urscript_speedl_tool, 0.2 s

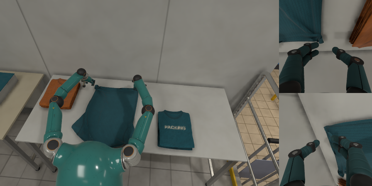R 23 1192 1161, 1 85 53, -29 51 -81, 30, tips 0 -24 145, 12 23 146, -12 23 146. L -410 1183 1165, 4 91 42, -99 -3 16, 35, tips 0 27 145, 12 -25 147, -12 -26 146. Base. Camera 1332, 3 74 67, 100 -4 0

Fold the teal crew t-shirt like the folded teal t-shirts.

speedl(in_tool([0.000, 0.000, 0.000, 0.00, 0.00, 0.00]), a=5) # right
rq_move(194) # right
set_thumb([0.000, 0.000, 0.000]) # right
set_index([0.000, 0.000, 0.000]) # right
set_middle([0.000, 0.000, 0.000]) # right
speedl(in_tool([0.000, 0.000, 0.000, 0.00, 0.00, 0.00]), a=5) # left
rq_move(184) # left
set_thumb([0.000, 0.000, 0.000]) # left
set_index([0.000, 0.000, 0.000]) # left
set_middle([0.000, 0.000, 0.000]) # left
set_base([-0.255, -0.002, 0.00])
